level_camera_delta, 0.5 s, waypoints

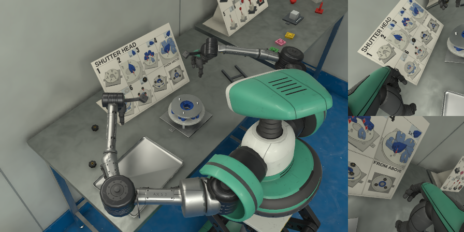R 111 1037 1190, 2 100 -2, -27 2 96, 54, tips 15 12 124, 24 81 126, 6 81 126, -10 41 65, -22 39 59. L -202 1002 880, -2 100 -1, 16 0 -99, 32, tips 15 -14 124, 15 -79 126, 7 -43 74, -10 -40 66, -21 -39 59. Base. Camera 1152, 0 75 66, 100 0 0

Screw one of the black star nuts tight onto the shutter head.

R593528673501518501499t500500500i500500500m500500500r500499501l500500500 L500500500500500500501t500500500i500500500m500499499l500500500 B500500500
